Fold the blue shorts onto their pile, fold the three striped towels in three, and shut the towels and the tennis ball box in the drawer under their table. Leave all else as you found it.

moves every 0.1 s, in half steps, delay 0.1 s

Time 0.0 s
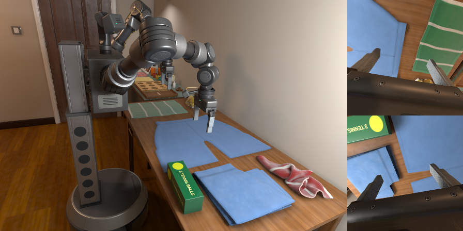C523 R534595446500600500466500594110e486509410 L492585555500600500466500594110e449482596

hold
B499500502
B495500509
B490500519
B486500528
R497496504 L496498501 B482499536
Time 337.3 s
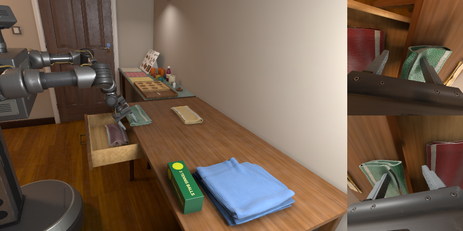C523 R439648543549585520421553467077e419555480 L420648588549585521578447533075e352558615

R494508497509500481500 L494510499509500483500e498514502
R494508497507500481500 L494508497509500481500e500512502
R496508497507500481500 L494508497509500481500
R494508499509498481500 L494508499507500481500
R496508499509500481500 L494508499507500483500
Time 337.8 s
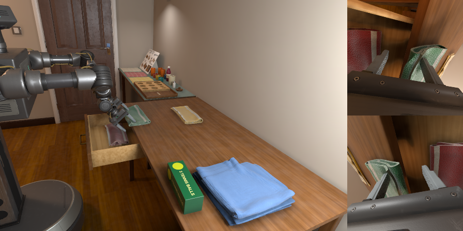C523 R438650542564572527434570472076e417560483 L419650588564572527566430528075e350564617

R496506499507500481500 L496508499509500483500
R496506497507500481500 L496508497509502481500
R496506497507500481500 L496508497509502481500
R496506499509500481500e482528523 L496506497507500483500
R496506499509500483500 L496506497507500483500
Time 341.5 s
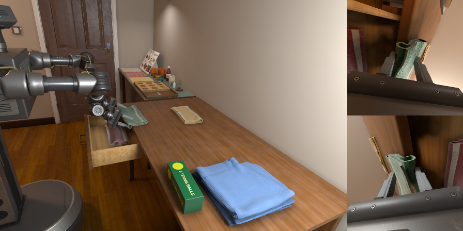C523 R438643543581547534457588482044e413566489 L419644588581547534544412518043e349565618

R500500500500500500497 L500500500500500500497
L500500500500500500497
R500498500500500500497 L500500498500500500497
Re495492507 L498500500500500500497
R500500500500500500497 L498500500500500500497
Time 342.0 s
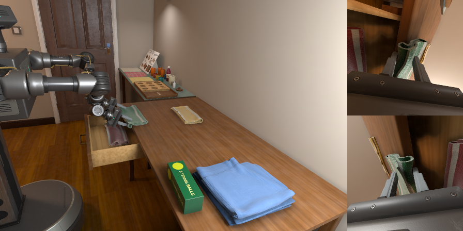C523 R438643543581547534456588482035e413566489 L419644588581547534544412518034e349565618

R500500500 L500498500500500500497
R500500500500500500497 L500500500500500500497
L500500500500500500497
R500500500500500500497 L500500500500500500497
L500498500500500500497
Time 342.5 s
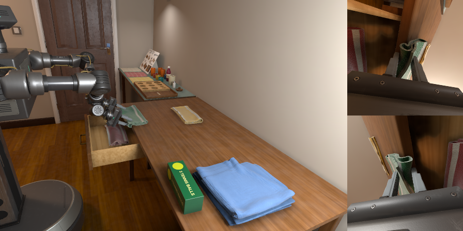C523 R438643543581547534457588482027e413566490 L419644588581547534544412518028e349565618

R500500498500500500497 L500500500500500500497
L500500500500500500497
R500500500500500500497 L500500500500500500497
L500500500500500500497
R500500500500500500497 L500500500500500500497
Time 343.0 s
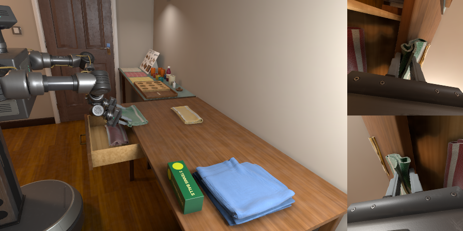C523 R438644543581547534456588482021e413566490 L419643588581548534544412519020e349565618

L500500500500500500497
R500500500500500500497
L500500500500500498497
R500498500500500500497
L500500500500500500497
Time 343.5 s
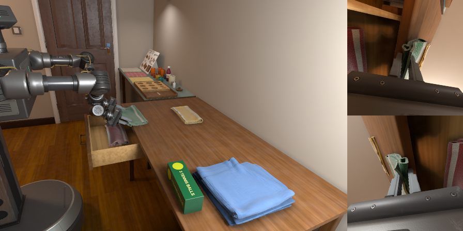C523 R438644543581547534456588482016e413566490 L419644588581547534543412518016e349564618

R500500500500500500497 L500500500
R500500500 L500500500500500500497
R500500500500500498497
L502500500500500500497
L502500500500500500497
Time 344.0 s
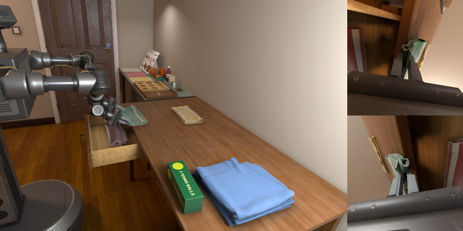C523 R438643543581547534457588482011e413566490 L419643588582547534543412518013e349564618

L500500500500498500497
R502500500500500500497 L500500500500498500497
L500502500500500500497
L500500500500500500497
L500500500500500500497
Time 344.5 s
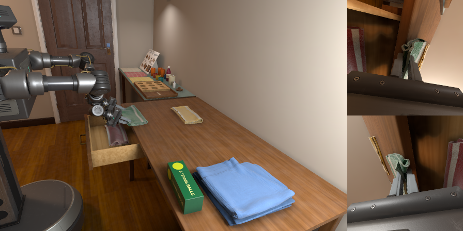C523 R438643543581547534457588482010e413566490 L419643588581547534543412519013e349565618

hold
L500502500500500500497
hold
R500498498500502502500 L500500500500500502500
R500494498497502506500 L498494498499500506500
R496486497494500509500 L496486497496500510500
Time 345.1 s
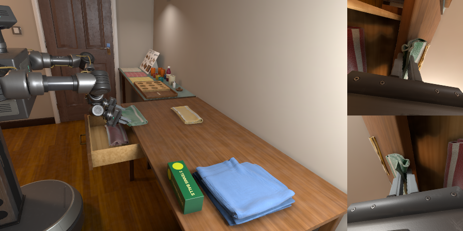C523 R438643542581548534456588482010e413565489 L419643588581548534544412519012e348566619

R492476497493500515500 L492478497493500515500
R488472496493500517500e508444491 L488470496491500519500
R487470494491500519500e503434496 L487468496491500519497
R485470493491500519500e501438492 L487468496493500517500
R483470491491500519500e502442486 L485472493493500517500
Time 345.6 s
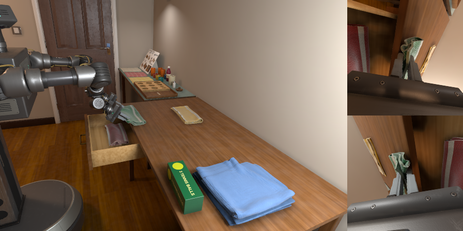C523 R436637542574559531445580477009e415554487 L417637587574560530555420523012e345569622

R483472491491500517500e498440489 L483472491493498517500
R477474490493500517500e498448488 L477474490493498519500e514444488
R472476487491500519500 L471476489493500519500e512434490
R470482485491500519500 L472482487493500519500e508436489
R474492484493500519500 L472492485493500519500e508446487
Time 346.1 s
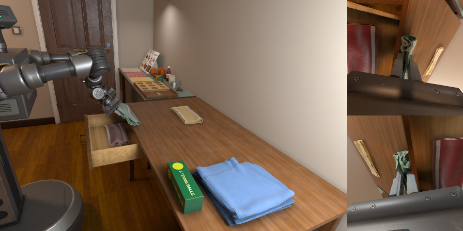C523 R429630539562574526432567471009e415539483 L410630584562574526569433529012e348553619

R482506489494500513500 L480506489494500513497e508468489
R487520492497500508500 L487520492497500508500e505488493
R492528497497500506500 L492528497497500506500
R496526497 L496526499
R500514498
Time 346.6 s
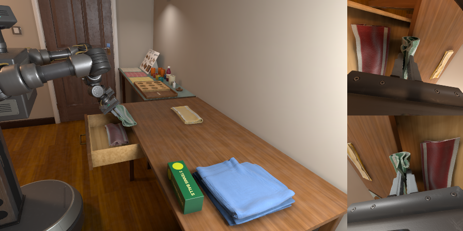C523 R425633537555581523426559469009e416540481 L406633582555580523574441531011e349550618

L498504500
hold
hold
hold
R494498497 L496496499500500502500e503488496
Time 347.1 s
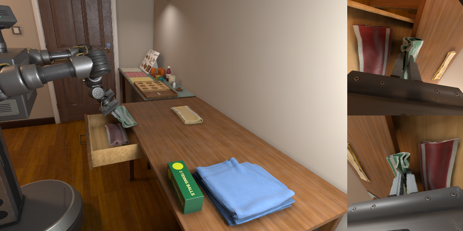C523 R425634537554581523426559469009e416542482 L406635582555581523574441531011e349551618

R488494496498500502500 L490492496499500504500e503474492
R483490493497500504500 L483490493499500504500e503474492
R479492491497500506500 L477492490497500504500e503478492
R475496490e493484505 L475496490497500504500e503480494
R475500490497500504500e490484511 L475502492499500506500
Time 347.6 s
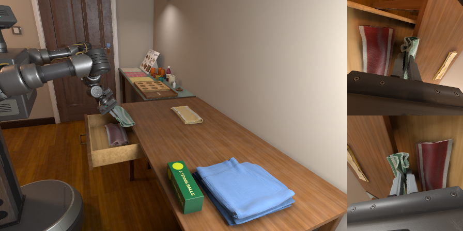C523 R422633535552582522424557468009e416540482 L403633581553582522576443532011e349546617

R481504493e492492509 L481506493
R488510496e497502506 L490510496
R502516500e502510502 L502514500
R513518504 L513516506500500498500
R519518505500502498500 L519518509
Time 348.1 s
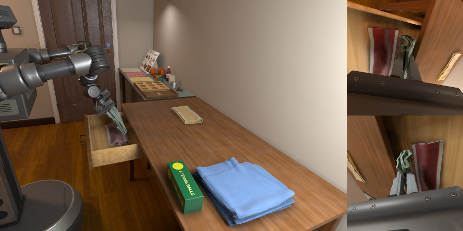C523 R418635534551583521423555467009e414539484 L399635580551583521577445532011e350546616

R521516507503502496500 L519518509500500498500
R519514507503500496500 L519514507503500496500
R517514505 L517512507503500494500
R515510505501500496500 L513510504
R512506504 L512506504
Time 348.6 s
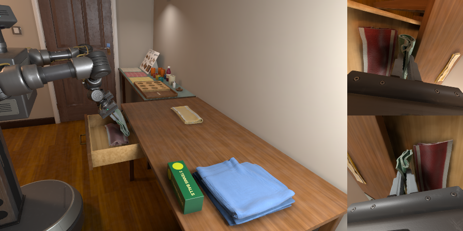C523 R424640536553582522425558469009e416544484 L405640582554581522575442531011e350552617

L506504503
R502500500
R500500500
hold
hold
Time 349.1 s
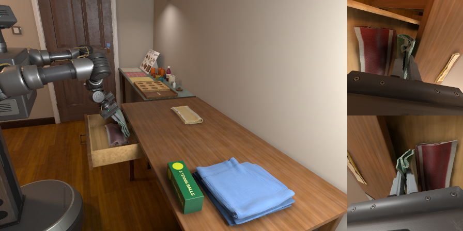C523 R425640537554581522425559469009e416545484 L406640582554581522575442531011e350553617

hold
hold
hold
hold
hold
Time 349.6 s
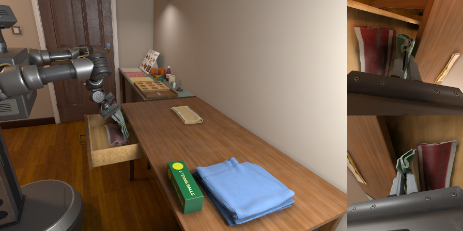C523 R425640537554581522425559469009e416545484 L406640582554581522575442531011e350553617

hold
hold
hold
hold
hold
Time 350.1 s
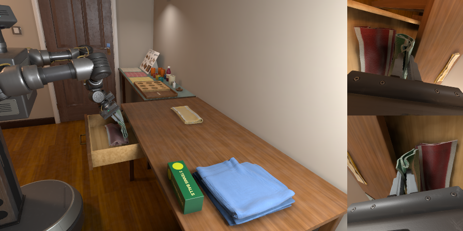C523 R425640537554581522425559469009e416545484 L406640582554581522575442531011e350553617

hold
hold
hold
hold
hold
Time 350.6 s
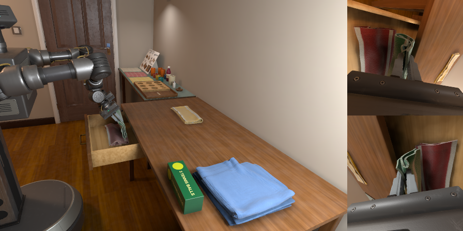C523 R425640537554581522425559469009e416545484 L406640582554581522575442531011e350553617

hold
hold
hold
hold
hold
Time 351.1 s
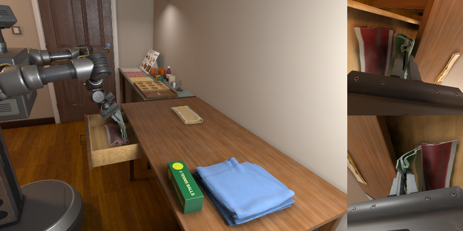C523 R425640537554581522425559469009e416545484 L406640582554581522575442531011e350553617

hold
hold
hold
hold
hold
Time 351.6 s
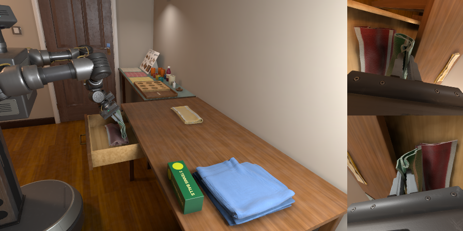C523 R425640537554581522425559469009e416545484 L406640582554581522575442531011e350553617

hold
hold
R506504501 L506504503
R512510504 L510510504
R512518504 L512518504
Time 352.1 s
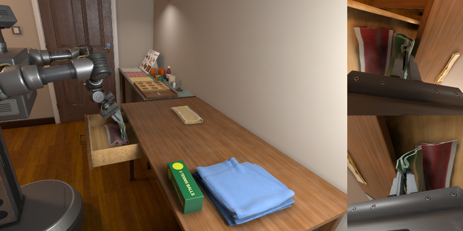C523 R425641537554581522425559469009e416545484 L406641582554581522575442531011e350553617

R508522501 L508522503
R498524500 L498522500
R488524496 L488522496
R483520493 L483520493
R481518491500500502500 L481518493
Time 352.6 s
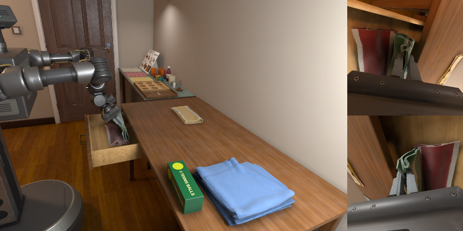C523 R426646537554581522425559469009e416550484 L407646583554581523575442531011e350558617

R477516490 L479516491
R477514490e492504511 L477516490500500502500
R477516490500500502500 L477516492
R477516492 L477516492500498502500
R479518491498500502500 L479518493e507508495
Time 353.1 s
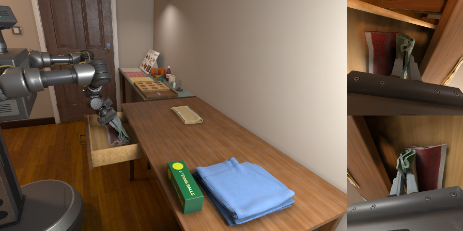C523 R420651535553582522424557469009e415554487 L401651580553582522575442531011e351562616

R481520491 L479520491500500502500e505510497
R481520491 L481520493500500502500e502514498
R481520493500500502500 L481520493497500504500e500512500
R481522493499500504500 L483522493
R483524493497500504500 L483522493499500504500
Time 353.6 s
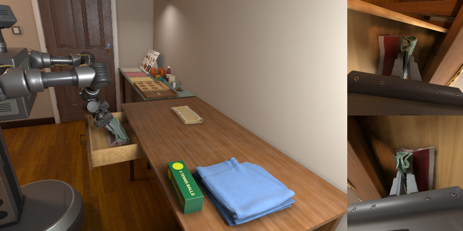C523 R415656533552583522424556468009e414557489 L396656579552583522576444532011e351565616

R485524493497500504500 L485524493499500504500
R487524494497500504500 L487524496499500504500
R491520494 L488520496
R494514497500500502500 L492514497498500502500
R496508499500500502500 L498508500
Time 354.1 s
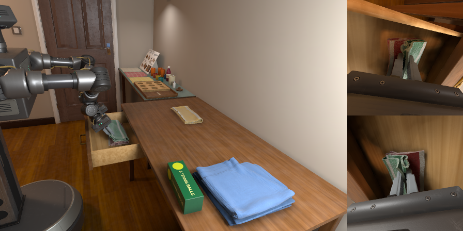C523 R411662531550584520422554467009e413562490 L392662577549584521578446533011e351569615

hold
hold
hold
R500498498500500500504 L498498500
R500496498500500500510 L498496500500500500508
R500496500 L500496500
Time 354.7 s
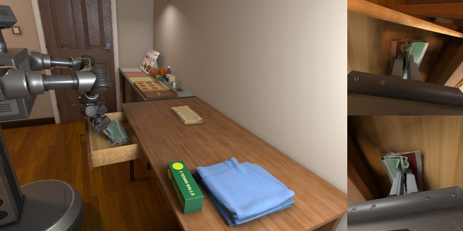C523 R411663531549585520422553467009e413563489 L392663577549585520578447533011e351570616

R500496500500500500519 L500496500500500500517
hold
R500498500 L500496500
R500498500
hold
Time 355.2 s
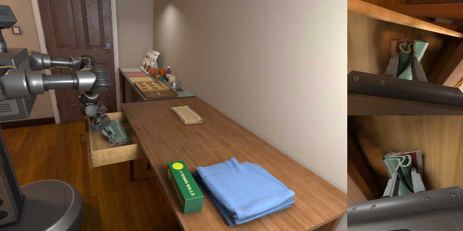C523 R411662531549585520422553467028e413563489 L392662577549585520578447533028e351569616

hold
R492492497500500502504 L492492497500500502504
R485482493500500502511 L485482493499500504511
R481470491497500504500 L481472491499500504500
R481464493497500506505 L481464493499500504506
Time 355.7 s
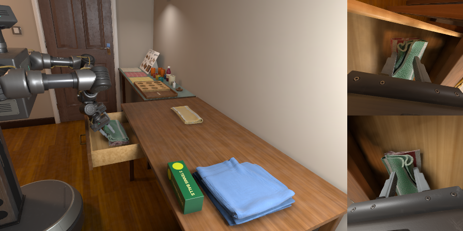C523 R408659530548586520421552466039e413560490 L389659576547586520579449533039e351566615

R487460496497500508500 L487460494497500508500
R494460497494500511504e509456483 L494460497494500511504
R496460499494500513500e509454481 L498460498493500515500
R498458500493500515500 L498458500493500515500
R500464500494500511500 L500464500496500512500
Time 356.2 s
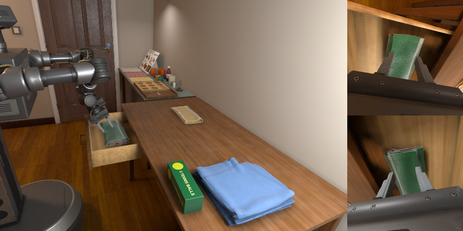C523 R406648530538591516416541464048e415549485 L387648575538591516584459535048e350556617

R502474500496500510500 L500474500496500510500
R500488500 L502486500
R500496500500500502503 L502496500500500502503
L500500500500500500500e503494496
hold
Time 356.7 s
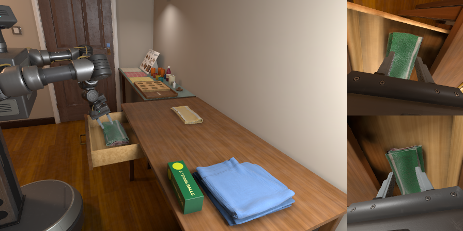C523 R406644530534593514415537464051e416546483 L387644575534593514586463536051e350552617

hold
hold
R512478504497500506505 L512478504497500506505
R525458508494500513514 L525458508494500513514
R541446511491502521500 L541446511491500521500
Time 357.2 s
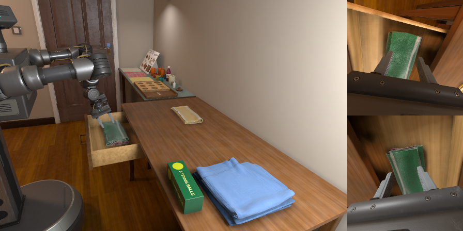C523 R408641530532594513414534463063e417545482 L389641576532594513587466536063e349550617

R555450511488500526503 L555448511488500526503
R565466511490500525500 L565466511490500523500
R575484510493500519503 L576484508491500519503
R582494505493500517500e503502494 L583494503493500517500
R587496498493500515503e497500508 L587496500493500517503
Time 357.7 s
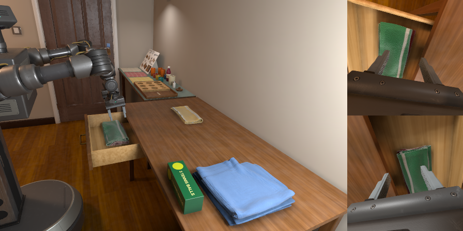C523 R424632533512599505409513461071e420539474 L405632578512599505591487538071e352543613

R592496493493500515500 L590498494493500515500e563498401
R591498490494500513500 L591500490494500513500e567500377
R582498491494502511500 L584498491496500512500e563514364
R568498491496502510500 L570498493497498508500e550532368
R543498495 L545498495e529530409
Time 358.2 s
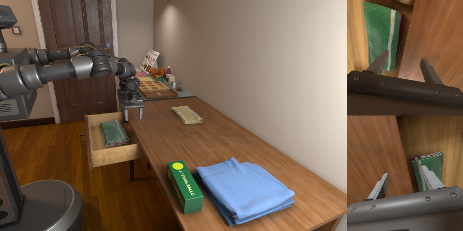C523 R449632530497600499408497462074e417543481 L430632575496600499592504539074e370547577

R516498499498500500500 L521496497500500500500e512512461
Le503502492
hold
hold
hold
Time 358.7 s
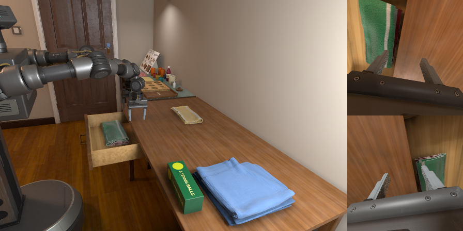C523 R451632530497600498408496462074e416544483 L432632575496600498592504538074e371549572

B501500500
R500500500 B507500499
B517500499
B528500498
B538500498
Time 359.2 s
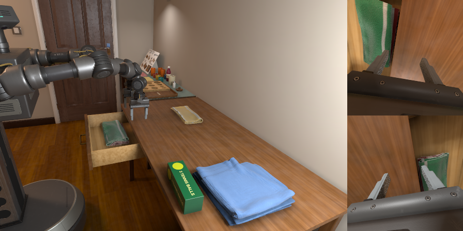C523 R457631532497600498408497462074e422544486 L438631577497600499592503538074e378549575

B546500497
B553500496
B558500496
B560500496
B563500496
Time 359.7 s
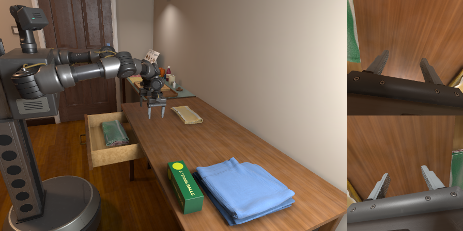C523 R485632542497600498407497463074e449544497 L466632588496600499593504537074e406549586

B564500496
B561500496
B556500496
B551500496
B545500496
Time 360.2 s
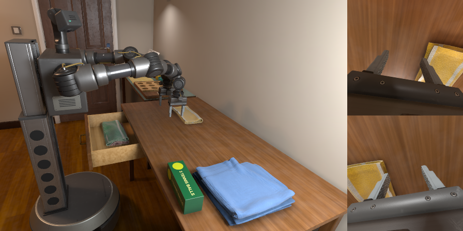C523 R513632553497600498407496464074e473544506 L495632599496600499593504536074e431549596

B536500497
B527500498
B516500499
B506500500
hold
